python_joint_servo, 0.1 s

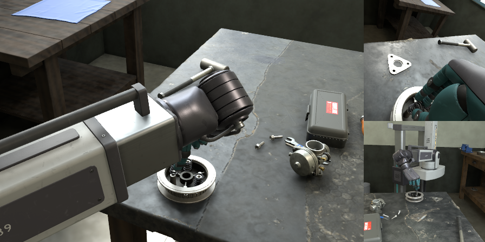R joints 77 96 67 38 -88 -58, 293 -502 70, 5 20 -98, 97 -24 0, 10, tips 15 32 122, 23 58 122, 7 58 123, -8 28 65, -17 31 56. Torso joints 466. Camera -306 -290 573, 79 -29 -55, -34 -94 1
arm.servo_j([1.342, 1.676, 0.067, 0.656, -1.529, -1.007])
arm.gripper.move(0.010)
arm.move_thumb(0.015, 0.032, 0.122)
arm.move_index(0.023, 0.058, 0.122)
arm.move_middle(0.007, 0.058, 0.123)
arm.move_ring(-0.008, 0.028, 0.065)
arm.move_little(-0.017, 0.031, 0.056)
torso.move(0.466)

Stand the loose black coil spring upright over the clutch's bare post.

arm.servo_j([1.339, 1.671, 0.068, 0.656, -1.524, -1.007])
arm.gripper.move(0.000)
arm.move_thumb(0.016, 0.045, 0.118)
arm.move_index(0.022, 0.053, 0.121)
arm.move_middle(0.006, 0.051, 0.120)
arm.move_ring(-0.008, 0.028, 0.064)
arm.move_little(-0.016, 0.031, 0.057)
